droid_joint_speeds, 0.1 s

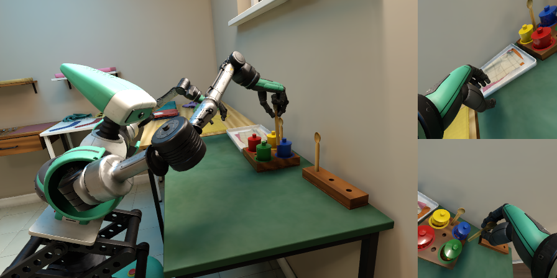R joints 139 24 -78 75 67 -84 49, 725 -71 986, 19 1 -98, 98 1 19, 3, tips 15 37 124, 24 55 125, 6 54 125, -10 42 56, -22 42 51. L joints 125 77 -68 120 76 -78 40, 587 284 902, 18 0 -98, -98 5 -18, 41, tips 14 -19 124, 21 -75 125, 4 -75 126, -13 -75 122, -28 -77 109. Torso joints 32. Base. Camera 397 -838 1189, 12 94 -31, 98 -16 -11

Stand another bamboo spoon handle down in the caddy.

[0.16, -0.40, -0.21, -0.29, 0.09, 0.06, 0.17, 1.00, 0.000, 0.000, 0.000, 0.000, 0.000, 0.000, 0.000, 0.000, 0.000, 0.000, 0.000, 0.000, 0.000, 0.000, 0.000, 0.00, 0.00, 0.00, 0.00, 0.00, 0.00, 0.00, 0.57, 0.000, 0.000, 0.000, 0.000, 0.000, 0.000, 0.000, 0.000, 0.000, 0.000, 0.000, 0.000, 0.000, 0.000, 0.000, 0.001, 0.000, 0.000, 0.00]
